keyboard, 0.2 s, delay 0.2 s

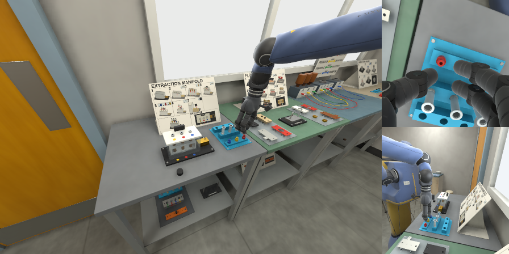R 283 390 557, -1 100 -1, -80 -2 -60, 20, tips 0 -22 177, 15 20 178, -15 20 178. Base. Head -1 34. Camera 1377, 0 57 82, 100 0 0

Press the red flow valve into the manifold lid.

> f1 s1 x1
